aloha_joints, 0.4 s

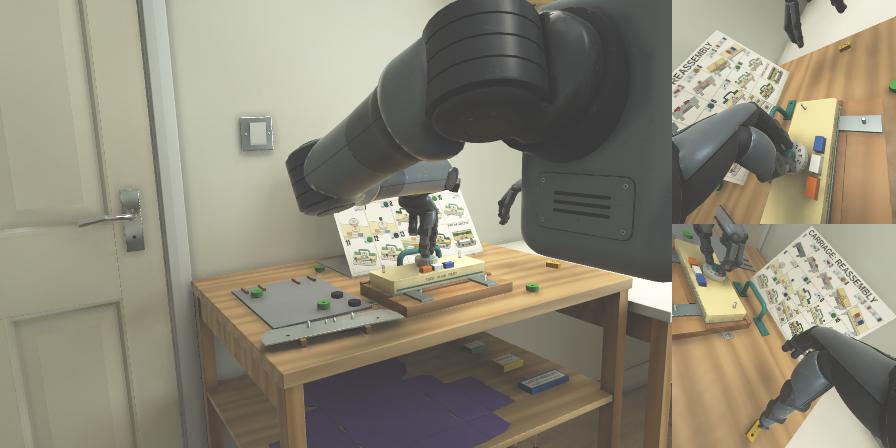R joints 55 87 -65 87 112 -42 -28, 616 -435 122, 0 0 -100, 85 53 0, 96, tips 16 -9 123, 29 103 124, 6 103 125, -18 103 121. L joints 67 19 -68 78 52 -53 26, 628 -138 92, 1 1 -100, -68 74 -1, 11, tips 16 -30 124, 24 -58 125, 6 -57 124, -13 -41 59. Torso joints 678. Base. Camera -252 546 356, 87 -46 -18, -47 -88 -4
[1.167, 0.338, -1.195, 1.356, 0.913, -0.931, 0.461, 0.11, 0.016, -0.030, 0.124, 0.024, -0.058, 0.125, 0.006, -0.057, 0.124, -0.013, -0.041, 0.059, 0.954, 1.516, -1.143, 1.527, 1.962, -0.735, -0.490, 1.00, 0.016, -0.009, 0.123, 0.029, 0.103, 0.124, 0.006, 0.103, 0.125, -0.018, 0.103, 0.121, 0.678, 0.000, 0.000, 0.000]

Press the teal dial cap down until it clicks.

[1.169, 0.338, -1.194, 1.356, 0.915, -0.932, 0.460, 0.16, 0.016, -0.027, 0.124, 0.025, -0.060, 0.125, 0.006, -0.059, 0.124, -0.013, -0.041, 0.060, 0.954, 1.515, -1.143, 1.525, 1.962, -0.735, -0.491, 0.99, 0.016, -0.009, 0.123, 0.029, 0.103, 0.124, 0.006, 0.103, 0.124, -0.017, 0.104, 0.121, 0.678, 0.000, 0.000, 0.000]
